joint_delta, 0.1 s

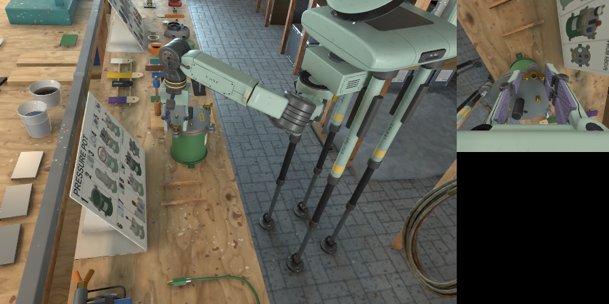R joints -43 116 79 90 64 100 -109, 724 -66 186, -1 0 -100, 84 -55 -1, 44. Torso joints 595. Base. Camera 1034 755 879, -40 -62 -67, -88 46 10

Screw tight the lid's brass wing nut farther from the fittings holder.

R498506507501493491231500 T501
